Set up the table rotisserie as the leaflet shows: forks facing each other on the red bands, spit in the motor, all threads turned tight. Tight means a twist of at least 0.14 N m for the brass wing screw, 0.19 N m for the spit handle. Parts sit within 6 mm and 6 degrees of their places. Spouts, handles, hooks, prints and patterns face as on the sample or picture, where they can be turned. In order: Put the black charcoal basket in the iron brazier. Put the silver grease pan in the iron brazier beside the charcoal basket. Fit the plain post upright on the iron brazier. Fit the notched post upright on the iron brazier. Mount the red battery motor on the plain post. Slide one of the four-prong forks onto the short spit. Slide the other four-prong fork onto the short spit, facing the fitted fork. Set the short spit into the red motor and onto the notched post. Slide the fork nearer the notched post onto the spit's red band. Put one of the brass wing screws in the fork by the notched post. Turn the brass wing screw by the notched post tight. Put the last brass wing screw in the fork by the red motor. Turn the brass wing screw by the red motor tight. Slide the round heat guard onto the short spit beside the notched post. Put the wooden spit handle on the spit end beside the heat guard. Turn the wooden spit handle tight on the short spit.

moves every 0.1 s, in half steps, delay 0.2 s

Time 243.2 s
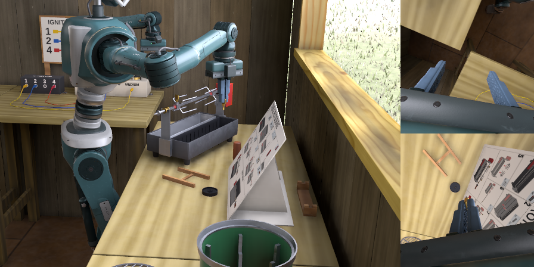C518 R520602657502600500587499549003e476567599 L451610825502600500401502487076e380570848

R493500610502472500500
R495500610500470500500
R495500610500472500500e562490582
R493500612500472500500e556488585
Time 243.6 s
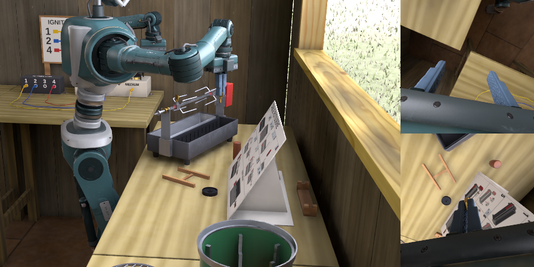C518 R519602683501600500573499568003e491566612 L451610825502600500401502487076e380570848

R493500610502472498500e548488589
R493500610502472498500
R493500610502472500500
R493502610500472500500
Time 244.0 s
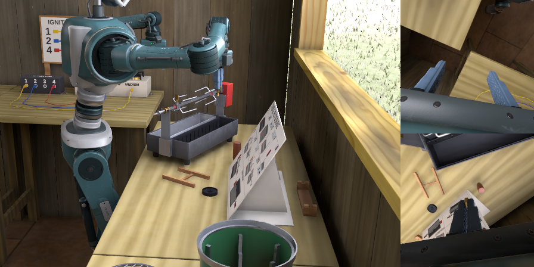C518 R518602706502600500557499582003e503564631 L451610825502600500401502487076e380570848

R493504610500472500500
R493506610500472498500
R495510608502472498500
R493512608502470500500
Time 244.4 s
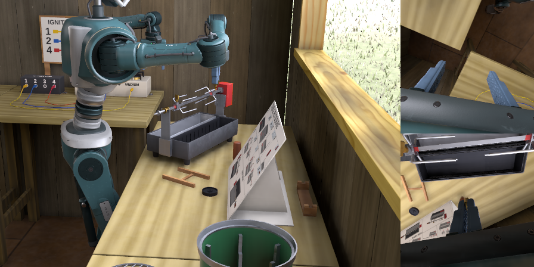C518 R516603730501600500539499592003e510563653 L451610825502600500401502487076e380570848

R493512610500470500500
R493514610500472500500
R493514606502474498500
R496512584502478498500
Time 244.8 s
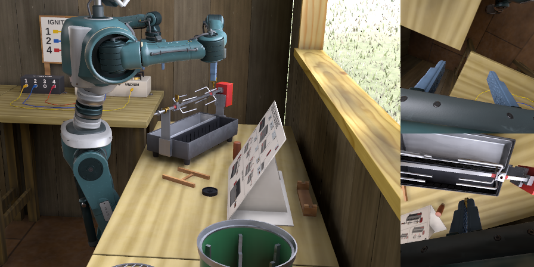C518 R515605753501600500518500598003e510563676 L451610825502600500401502487076e380570848

R499508560502476498500
R501504532500448500500
R502500510500414500500
R502498500500398500500
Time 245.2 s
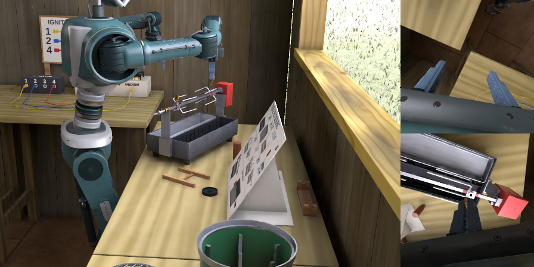C518 R514607768502600501503499600003e505563694 L451610825502600500401502487076e380570849

R500500498500394498500
R500500500498394498500
R500500500498402498500
R500500500500436500500
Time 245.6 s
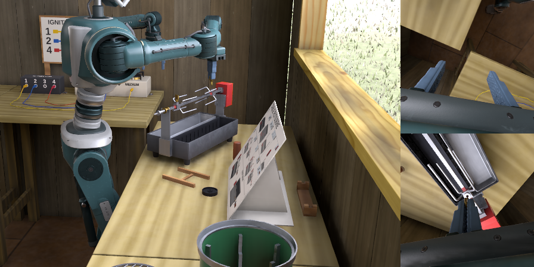C518 R514607770502600501432500573003e504563695 L451610825502600500401502487076e380570848

hold
R500500500500496500500
hold
R500502500
